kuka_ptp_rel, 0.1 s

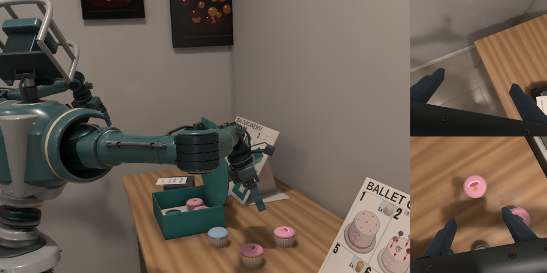R joints 108 79 -114 111 71 -79 79, 441 -443 141, 23 -25 -94, -71 -71 1, 76. L joints 136 77 -114 125 83 -92 69, 419 363 297, 43 19 -88, 42 -91 1, 110. Torso joints 380. Base. Camera -379 -1047 557, 70 68 -21, 69 -72 -5

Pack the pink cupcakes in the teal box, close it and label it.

R: PTP_REL {A1 -0.29, A2 -0.07, A3 -0.12, A4 0.04, A5 -0.22, A6 0.30, A7 0.26}
